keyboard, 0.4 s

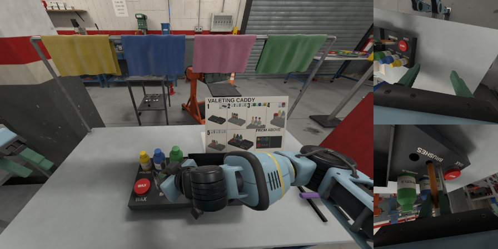R -74 392 230, -57 65 51, -67 0 -75, 16. L -426 313 200, 36 93 3, -93 36 -5, 75. Base. Camera 1336, 0 62 79, 100 0 0

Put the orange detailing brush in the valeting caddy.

R> d2 f4 x6
